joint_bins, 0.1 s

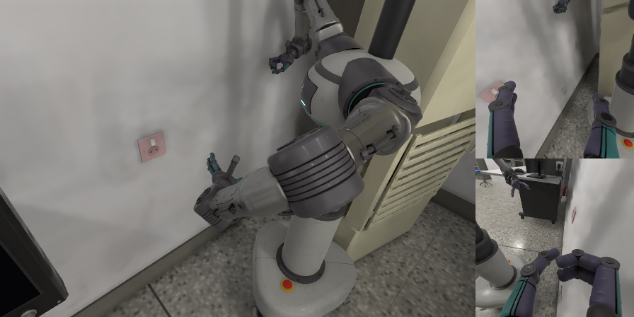R joints 154 45 -75 112 52 -92 -95, 162 -352 865, 59 72 -36, 80 -57 17, 0, tips 0 0 96, 8 7 72, -8 7 72. L joints 107 52 28 104 23 -51 -75, 284 117 798, -7 -96 -27, -91 17 -39, 83, tips 0 50 96, 8 -49 97, -8 -49 97. Torso joints 207. Camera 261 607 1212, 1 -79 -62, -100 -5 5

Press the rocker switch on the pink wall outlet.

128 128 128 128 128 128 128 0 128 128 128 128 128 128 128 128 128 128 128 128 128 128 128 128 255 128 128 128 128 128 128 128 128 128 121
